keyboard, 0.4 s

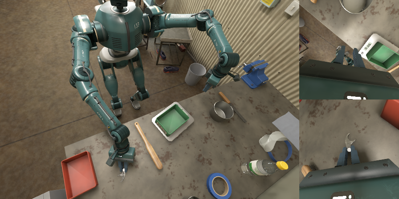R -42 745 44, 8 81 -58, -98 18 11, 12. L 388 592 445, 0 100 0, -57 0 -82, 25. Camera 765, 10 86 50, 99 -11 0

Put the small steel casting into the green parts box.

R> d6 r49 w7 x12
